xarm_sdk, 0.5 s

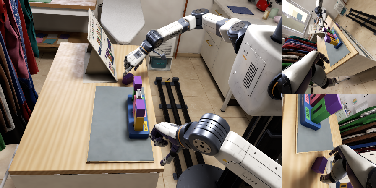R 546 -364 77, 28 -27 -92, 70 71 0, 51, tips 15 2 124, 15 92 125, 6 44 74, -10 40 66, -21 39 60. L 494 288 227, 35 5 -93, -14 99 0, 36, tips 15 -12 124, 15 -82 125, 7 -43 74, -10 -40 66, -21 -39 60. Base. Camera 637 719 796, -12 -77 -62, -99 8 9
right.set_servo_cartesian([545.9, -364.1, 76.6, 179.9, 22.7, 135.2])
right.set_gripper_position(455)
right.move_thumb(15.2, 1.6, 124.3)
right.move_index(14.8, 92.3, 125.4)
right.move_middle(6.0, 43.7, 74.0)
right.move_ring(-10.0, 40.4, 65.7)
right.move_little(-21.2, 38.9, 59.6)
left.set_servo_cartesian([494.0, 288.3, 227.2, -179.8, 20.9, -171.6])
left.set_gripper_position(317)
left.move_thumb(14.8, -11.6, 124.0)
left.move_index(15.0, -81.8, 125.4)
left.move_middle(6.6, -43.2, 73.7)
left.move_ring(-10.0, -40.3, 65.8)
left.move_little(-21.4, -39.2, 59.9)
base.move(0.0, 0.0, 0.0)

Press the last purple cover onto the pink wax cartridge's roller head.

right.set_servo_cartesian([551.6, -368.7, 48.6, 179.9, 22.7, 135.2])
right.set_gripper_position(377)
right.move_thumb(15.1, 7.5, 124.4)
right.move_index(14.8, 86.5, 125.5)
right.move_middle(6.0, 43.7, 74.8)
right.move_ring(-10.0, 40.4, 66.6)
right.move_little(-20.9, 38.9, 59.6)
left.set_servo_cartesian([494.3, 288.1, 227.4, -179.8, 20.9, -171.6])
left.set_gripper_position(316)
left.move_thumb(14.9, -11.8, 124.0)
left.move_index(15.0, -81.9, 125.4)
left.move_middle(6.6, -43.5, 73.4)
left.move_ring(-10.0, -40.4, 65.4)
left.move_little(-21.0, -39.4, 59.1)
base.move(0.0, 0.1, 0.0)
